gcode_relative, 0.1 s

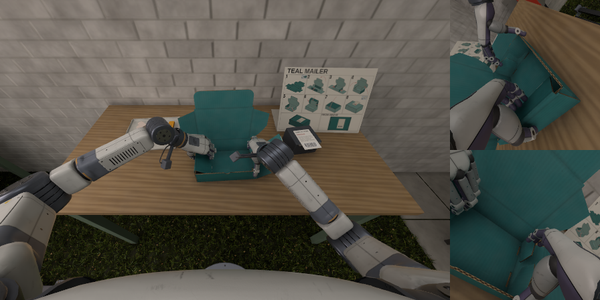R 512 -109 852, 12 1 -99, 99 5 12, 96, tips 15 -21 117, 21 107 121, 3 116 118, -12 114 117, -28 111 97. L 535 97 835, 28 2 -96, -6 100 0, 49, tips 15 -16 124, 20 -82 125, 3 -78 124, -12 -75 122, -28 -78 109. Base. Head 0 50. Camera 127 0 1366, 64 0 -76, 0 -100 0

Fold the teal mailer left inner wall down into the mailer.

T1 G91 G1 X-0.3 Y-0.1 Z0.3 A0.0 B0.3 C0.3 S96.0
T1 M100 (thumb) -0.1 1.2 1.1
T1 M100 (index) 0.0 -1.6 1.7
T1 M100 (middle) 0.4 -2.3 1.6
T1 M100 (ring) 0.0 -2.9 1.9
T1 M100 (little) 0.0 -2.8 1.7
T2 G91 G1 X0.0 Y0.0 Z0.0 A0.0 B0.0 C0.0 S33.3
